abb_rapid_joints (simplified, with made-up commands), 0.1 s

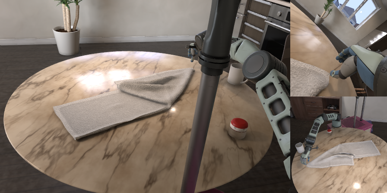R joints -31 64 32 38 -50 34 26, 1012 584 816, 20 14 -97, 78 58 25, 36, tips 13 15 104, 18 64 106, 3 64 106, -11 64 102, -23 66 92. Camera -310 122 1337, 75 43 -50, 52 -85 5
MoveAbsJ [-31.3,64.3,32.5,38.3,-50.1,33.6,26.3], v10, fine, tool0;
g_MoveTo 36.1;
Set_thumb [12.8,14.9,104.4];
Set_index [17.9,63.6,105.8];
Set_middle [3.5,63.7,105.7];
Set_ring [-10.8,64.2,101.9];
Set_little [-23.1,65.9,91.7];

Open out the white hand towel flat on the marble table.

MoveAbsJ [-30.6,63.0,38.9,40.9,-51.2,36.1,21.2], v300, fine, tool0;
g_MoveTo 35.9;
Set_thumb [12.7,15.1,104.4];
Set_index [17.6,64.3,105.5];
Set_middle [3.3,64.2,105.7];
Set_ring [-10.9,63.9,101.9];
Set_little [-23.0,66.0,91.7];
